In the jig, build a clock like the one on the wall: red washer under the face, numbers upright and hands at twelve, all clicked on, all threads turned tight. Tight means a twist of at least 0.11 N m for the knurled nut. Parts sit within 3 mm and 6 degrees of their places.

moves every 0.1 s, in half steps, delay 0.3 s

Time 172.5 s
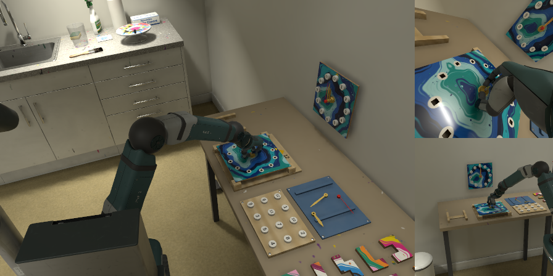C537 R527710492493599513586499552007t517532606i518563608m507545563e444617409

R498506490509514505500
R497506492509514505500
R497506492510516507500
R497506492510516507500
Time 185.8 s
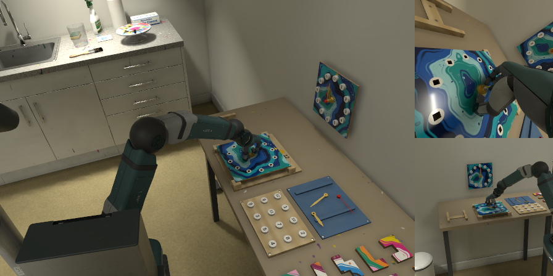C537 R527709490504600497568500573018t517524607i517570607m506544574e445618410

Rt501505500i501495501
hold
Ri501495500
Ri500494500
Rt500501500i500499499
Rt500497500i500499499
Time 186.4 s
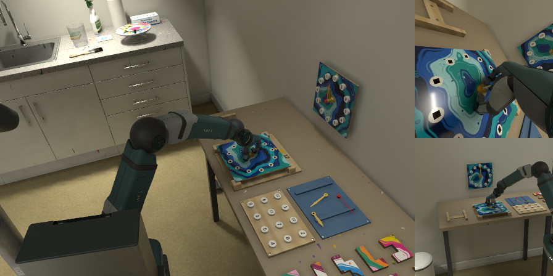C537 R527709490504600496568500573013t517527607i518567608m506543574e445618410

Rt500500499i501496498m500500499
Rm500500498
Rt500503498i501495498
Rt500504499i501494498m500500498
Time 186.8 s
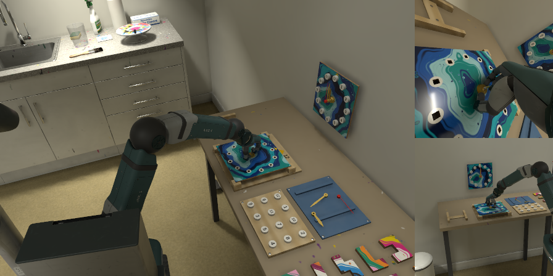C537 R527709490504600496568500573012t518528607i518565608m506544574e445618410

Rt500504499i501494498m500500498
Ri501493498m500500498
Rt500504499i501493497
Rt500505499i501492497m500500499
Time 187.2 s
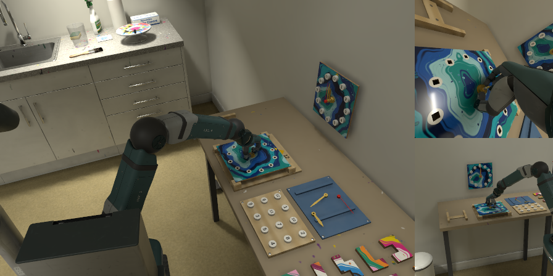C537 R527709490504600496568500573008t518530605i518563607m506543572e445618410

Rt501505498i501491496m500500499
Rt501506498
Ri502490495m500500499
Rt501506497i502489495m500500499
Rt501507497
Ri502488494m500500499
R494500497501504501500t501508497
R494500497504510504500
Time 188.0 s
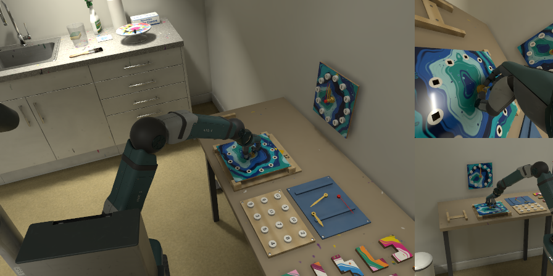C537 R527709490504600496568500573006t517532606i518563608m506544569e445618410

R494500497506514505500t502509496i503487493m500501499
R496502496509514505500
R496502496509514505500t502510495i503486492m500500499
R494502497507514507500
R494502497507514507500t502512494i502485491m500500499
